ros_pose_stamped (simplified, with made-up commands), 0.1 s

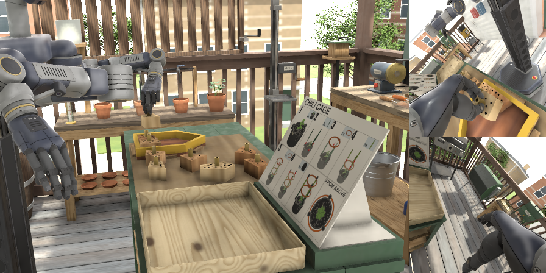R 323 -573 251, 4 -3 -100, 78 -63 5, 96, tips 15 -12 123, 21 106 124, 4 106 125, -13 107 122, -28 104 102. L 337 425 179, 1 -6 -100, 14 99 -6, 8, tips 15 -35 124, 24 -58 125, 5 -58 125, -10 -42 56, -22 -42 51. Base. Camera 656 -1353 559, -5 96 -27, 100 4 -3
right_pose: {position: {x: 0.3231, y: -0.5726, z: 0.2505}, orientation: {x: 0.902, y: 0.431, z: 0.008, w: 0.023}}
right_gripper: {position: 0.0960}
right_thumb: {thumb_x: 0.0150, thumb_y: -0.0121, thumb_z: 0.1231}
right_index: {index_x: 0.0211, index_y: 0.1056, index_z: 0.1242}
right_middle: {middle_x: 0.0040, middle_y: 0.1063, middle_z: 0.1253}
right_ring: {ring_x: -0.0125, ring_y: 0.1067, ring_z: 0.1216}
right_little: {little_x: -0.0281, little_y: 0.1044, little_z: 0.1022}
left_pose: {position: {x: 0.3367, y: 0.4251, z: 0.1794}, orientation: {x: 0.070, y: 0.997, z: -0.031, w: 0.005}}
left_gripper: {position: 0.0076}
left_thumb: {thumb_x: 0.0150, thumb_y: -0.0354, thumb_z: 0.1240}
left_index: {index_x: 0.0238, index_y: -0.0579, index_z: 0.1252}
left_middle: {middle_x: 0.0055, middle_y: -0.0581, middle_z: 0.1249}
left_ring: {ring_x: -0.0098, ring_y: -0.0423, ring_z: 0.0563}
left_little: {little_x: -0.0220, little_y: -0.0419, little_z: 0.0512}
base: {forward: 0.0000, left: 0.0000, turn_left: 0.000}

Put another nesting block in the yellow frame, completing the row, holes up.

right_pose: {position: {x: 0.3229, y: -0.5726, z: 0.2498}, orientation: {x: 0.902, y: 0.431, z: 0.008, w: 0.023}}
left_pose: {position: {x: 0.3277, y: 0.4568, z: 0.1707}, orientation: {x: 0.135, y: 0.990, z: -0.027, w: -0.006}}
left_gripper: {position: 0.0000}
left_thumb: {thumb_x: 0.0163, thumb_y: -0.0463, thumb_z: 0.1202}
left_index: {index_x: 0.0226, index_y: -0.0520, index_z: 0.1231}
left_middle: {middle_x: 0.0055, middle_y: -0.0539, middle_z: 0.1230}
left_ring: {ring_x: -0.0100, ring_y: -0.0417, ring_z: 0.0567}
left_little: {little_x: -0.0217, little_y: -0.0419, little_z: 0.0511}
